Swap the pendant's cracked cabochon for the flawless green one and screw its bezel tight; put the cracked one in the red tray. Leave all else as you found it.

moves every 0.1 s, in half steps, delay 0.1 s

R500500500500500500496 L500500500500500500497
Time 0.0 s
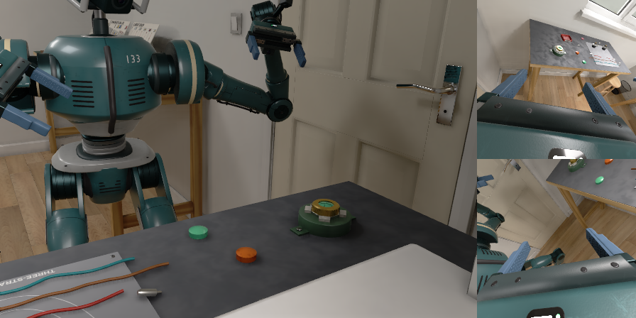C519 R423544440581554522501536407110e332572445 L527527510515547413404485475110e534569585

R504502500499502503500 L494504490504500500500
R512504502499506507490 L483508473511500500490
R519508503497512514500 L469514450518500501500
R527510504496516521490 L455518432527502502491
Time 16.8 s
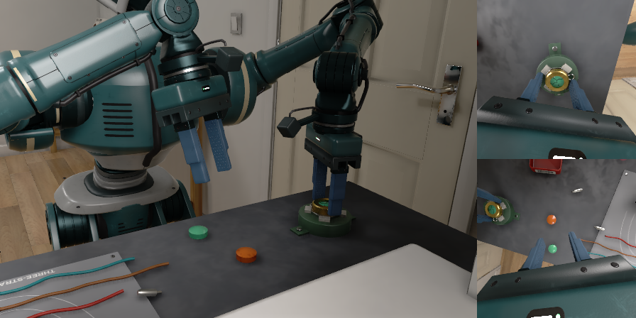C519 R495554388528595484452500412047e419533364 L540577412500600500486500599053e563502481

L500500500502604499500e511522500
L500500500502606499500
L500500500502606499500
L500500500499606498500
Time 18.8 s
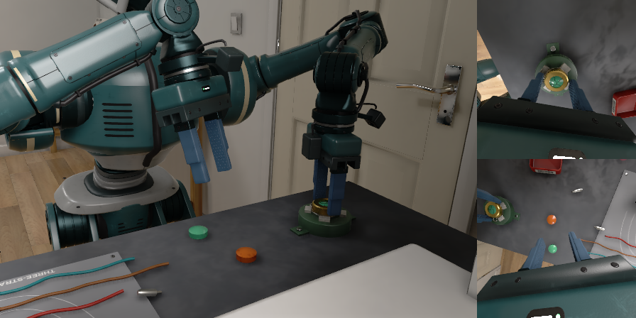C519 R495554388528595484452499412047e420533364 L540577412500600500522500402045e567509481

hold
L499500498500494500500
L499500498500466500493
L499500498500434500504
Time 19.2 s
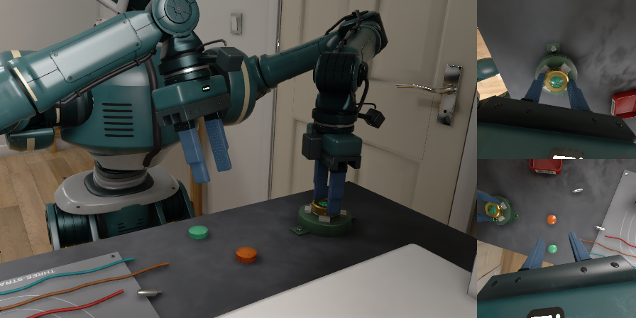C519 R495554388528595484452499412047e420533364 L540577412500600500532500405045e567509481

L499500498500412500500
L499500498499400503500
L499500498498394501500e492486501
L499500498498394501500
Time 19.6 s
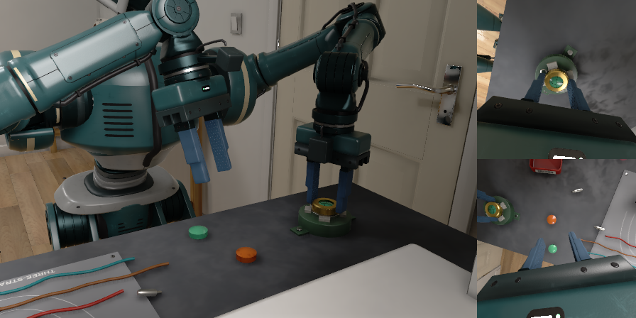C519 R495554388528595484452499412047e420533364 L540577413500600500587500451045e565505481

L499500498498394501500
L499500498498394501500
L501500497498394501500
L501500497498394501500e498494501
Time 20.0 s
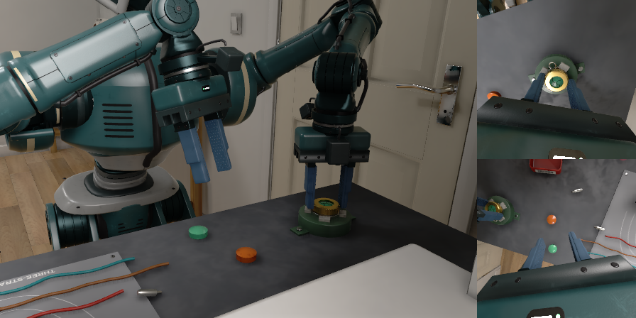C519 R495554388528595484452499412047e420533364 L540577413500600501596499529045e562500481

L501500497496394501500e503502503
L501500497496394501500e503504503
L501500497498396501500e503502503
L501500497496394501500e499498503
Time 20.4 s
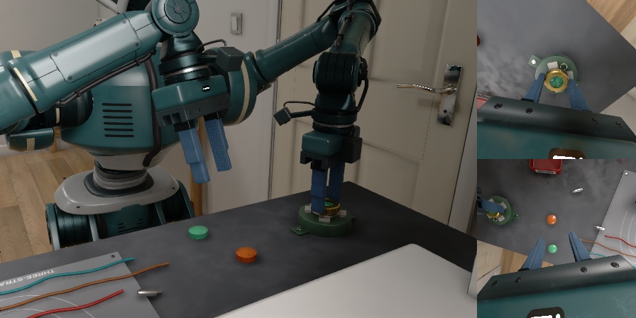C519 R495554388528595484452499412047e419533364 L540577413500600501546499589045e562500480

L501500497496394501500e501502504
L501500497498396501500e501502504
L501498497497396499500e503504503
L501496497497396499500
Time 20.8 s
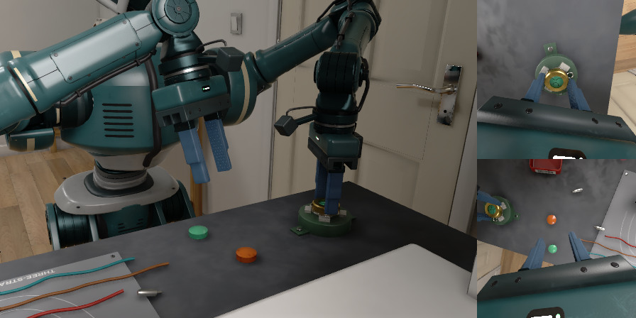C519 R495554388528595484452499412047e420533364 L540577412500600501468499595045e562500481

L500496500498408501500
L500496500498424501500
L500498500500456500500e496494501
L500498500500486500500
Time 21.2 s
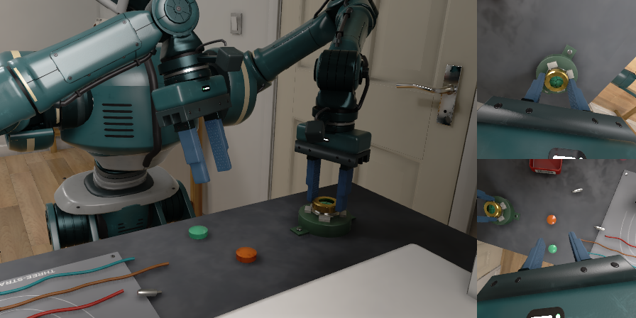C519 R495554388528595484452499412047e420533364 L540576412500600500423500564045e560497481

hold
hold
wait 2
L500484500
L501466502
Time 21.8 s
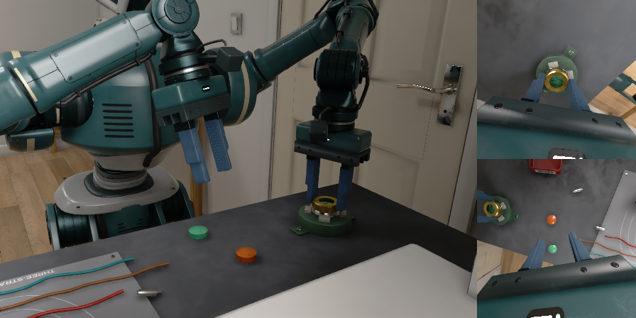C519 R495554388528595484452499412047e420533364 L540576412500600500423500564045e560497481

L510446509496500495500
L525434520492500490500
L545440536488500487500
L558456548486500486500
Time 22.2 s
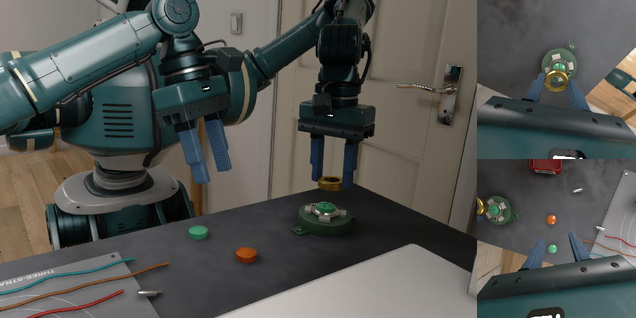C519 R495554388528595484452500412047e420533364 L544563415505600495423507564045e560494492

L567462553485498484500e518518592
L567464555486498482500
L562466553487500484500
L558468548488500486500
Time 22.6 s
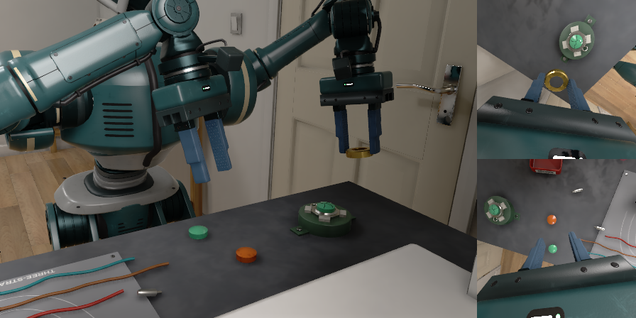C519 R495554388528595484452500412047e419533364 L558555426516597484424523561045e563499512

L545476536491498488500
R503500501 L529486523495498493500
R514504509500496500500e508488503 L513494510499500496500
R532508522499492498500e518478508
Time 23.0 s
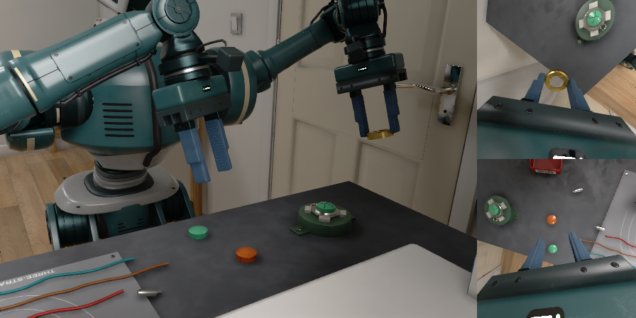C519 R496554388528595485453500412047e420532364 L566550433523595477426532559045e564504520

R555514534499488498500e543484515
R573520542499486498500
R582522549499484498500
R585522552499482496500
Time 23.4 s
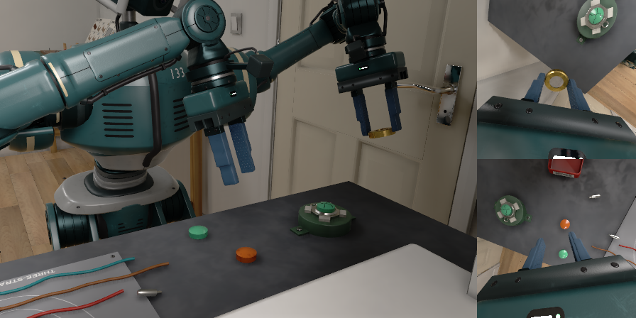C519 R509557396530594487461499408047e433531369 L566551433523595478426532560045e564504520

R586522554500480496500
R584522553500482496500
R580522548499484496500
R571518543499484496500
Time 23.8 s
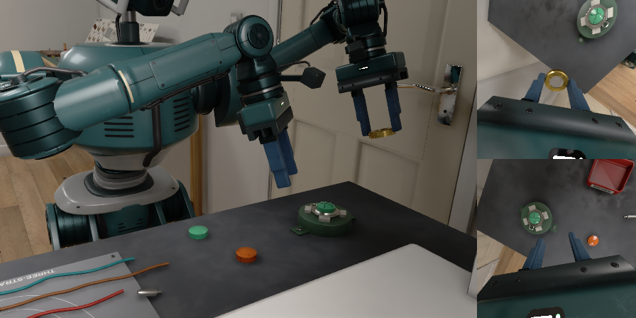C519 R527562407533594491474500403047e448532377 L566551433523595478426532560045e564504520

R554514532501488497500
R534510521501492497500
R517504510 L500498500
hold
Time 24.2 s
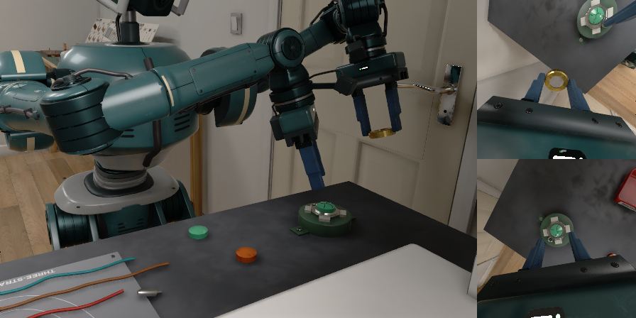C519 R538565414535593494482500402047e454532383 L566551433523595478426532560045e564504520

hold
L500500500
R500504500
R505516496
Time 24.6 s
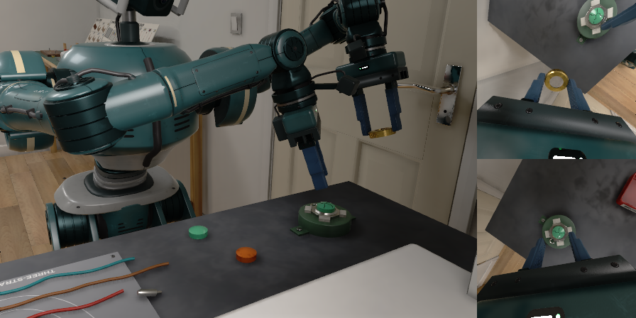C519 R538565414536593494482500402047e454532383 L567550433523595478426532560045e564504520

R510530492500500500497
R514538492
R515536494
R509528496
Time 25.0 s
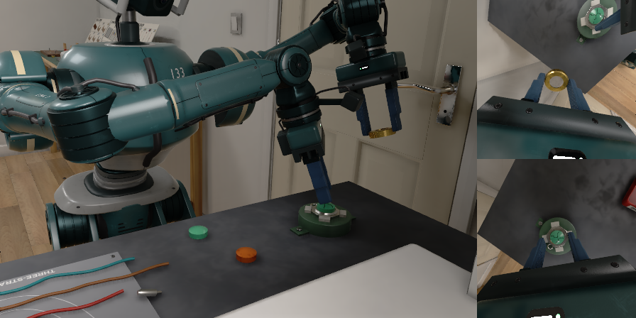C519 R541573412535593494482500402044e455536383 L567550433523595478426532560045e564504520

R506518498
R504510499
R502504499498500501497
R500500500498500501497
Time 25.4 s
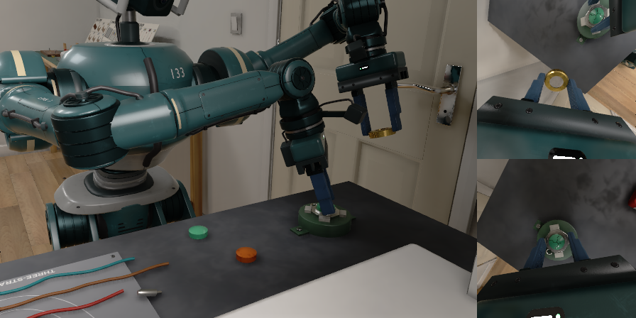C519 R542575412535593493482500402041e455538383 L567550433523595478426532560045e564504520

R500498500500500500485
hold
R500500500
hold
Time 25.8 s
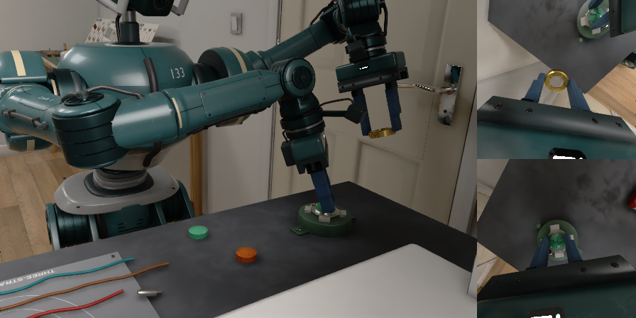C519 R542575412535593494482500402029e456537383 L567550433523595478426532560045e564504520

hold
R500500500500500500495
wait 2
R499482498
R499464492500502500500
R498460464500508500500
R499466434500514500500
